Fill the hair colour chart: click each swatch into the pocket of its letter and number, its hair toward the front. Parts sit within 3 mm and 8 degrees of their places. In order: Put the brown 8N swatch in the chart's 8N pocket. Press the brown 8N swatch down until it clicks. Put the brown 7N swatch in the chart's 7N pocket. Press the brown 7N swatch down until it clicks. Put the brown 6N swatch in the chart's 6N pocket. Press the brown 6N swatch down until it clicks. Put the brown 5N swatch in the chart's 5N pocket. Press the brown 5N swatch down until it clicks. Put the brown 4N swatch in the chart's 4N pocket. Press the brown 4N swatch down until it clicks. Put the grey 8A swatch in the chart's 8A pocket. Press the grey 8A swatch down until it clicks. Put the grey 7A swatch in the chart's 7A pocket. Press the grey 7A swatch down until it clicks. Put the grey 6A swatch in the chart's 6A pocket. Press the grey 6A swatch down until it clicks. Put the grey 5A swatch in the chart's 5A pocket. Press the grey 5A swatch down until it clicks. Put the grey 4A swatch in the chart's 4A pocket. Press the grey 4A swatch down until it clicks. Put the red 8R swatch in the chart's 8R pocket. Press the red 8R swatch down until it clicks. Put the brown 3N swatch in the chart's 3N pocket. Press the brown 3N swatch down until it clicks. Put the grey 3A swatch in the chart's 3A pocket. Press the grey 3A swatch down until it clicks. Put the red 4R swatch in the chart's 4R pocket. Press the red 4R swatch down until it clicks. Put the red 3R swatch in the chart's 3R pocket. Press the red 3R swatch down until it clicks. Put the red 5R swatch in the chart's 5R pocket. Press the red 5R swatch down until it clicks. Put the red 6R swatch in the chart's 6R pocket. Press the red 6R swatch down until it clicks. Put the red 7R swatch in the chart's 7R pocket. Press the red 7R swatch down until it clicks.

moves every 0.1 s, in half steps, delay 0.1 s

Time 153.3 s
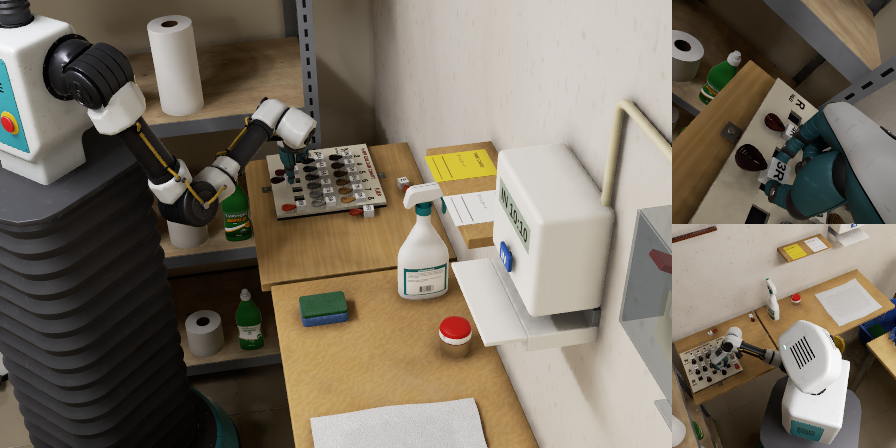C536 R460806729499600504483496598009t515529624i516560626m506544565r491541558l479540552e412767648

R499496613500504500500
R498502605501504497500m500501498r499501499l500501499
R497510591501504497500
R498518558
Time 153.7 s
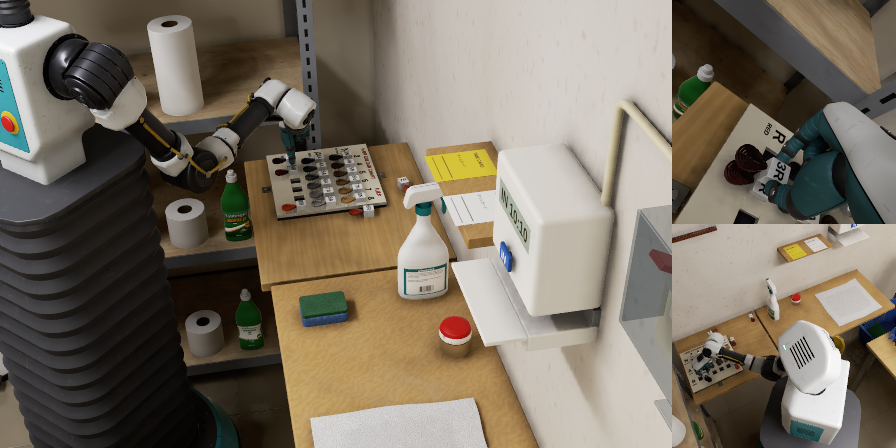C536 R460808751499600504485496599009t515529624i516560626m506545563r490541556l478541551e411760669

R498522522r500502499l500501499
R498516501
hold
hold
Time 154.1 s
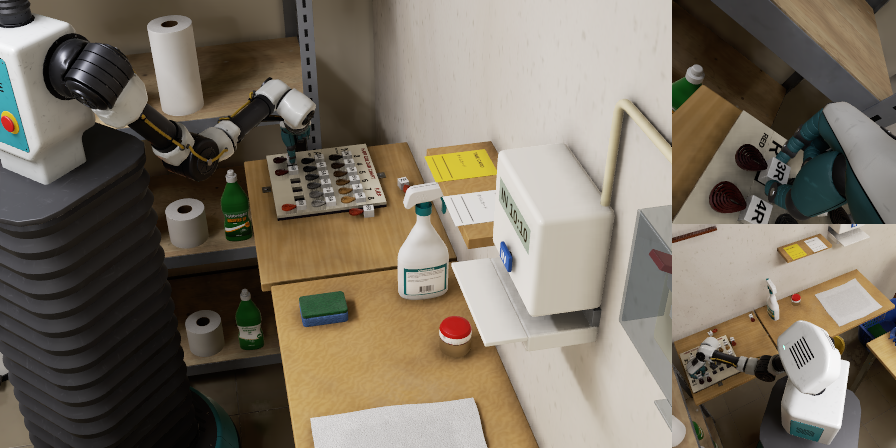C536 R460811754499600504486496599009t515529624i516560626m506545563r490543556l478542550e412758671

hold
hold
R497502503501500502500
R497506503502500506500
R499510503
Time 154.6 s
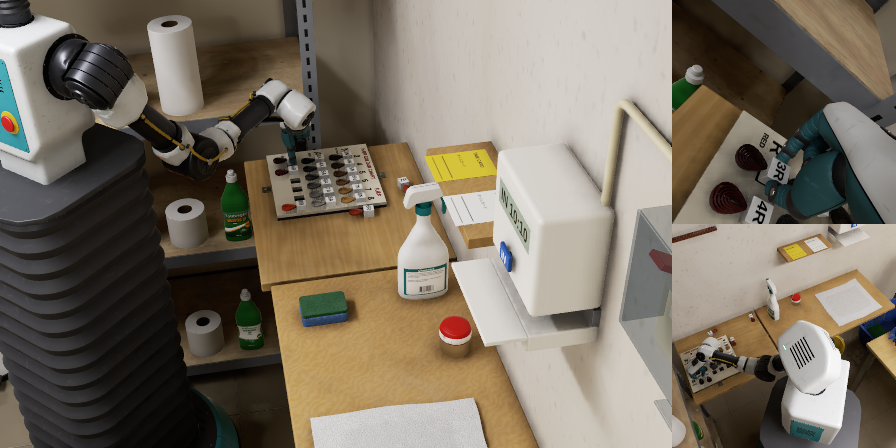C536 R460812754498600505486495599009t515529624i516560626m506545563r490543556l478542550e412757672

R498512501
R497508499
hold
hold
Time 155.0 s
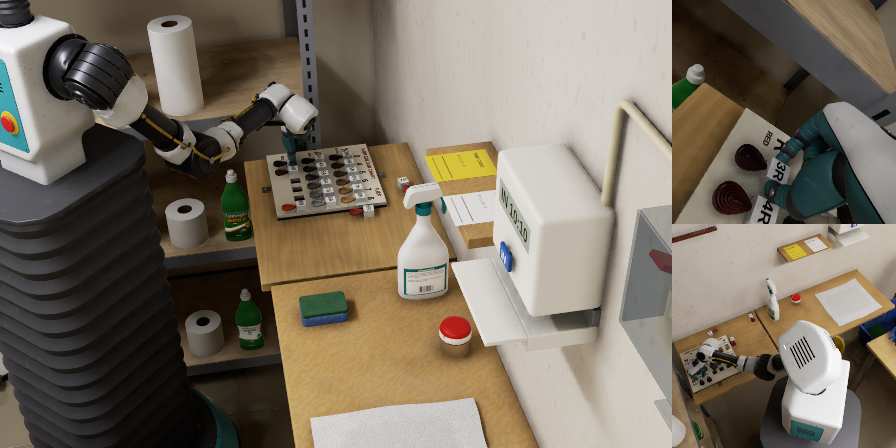C536 R460814754497600505486494599009t515528624i516560626m506545563r490543556l478542550e413757672

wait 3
R497498499
hold
hold
R498498494t501508498i501493498
R497498492t501500500i500499500
Rt500498500i500502500
Rt500495500i500503499
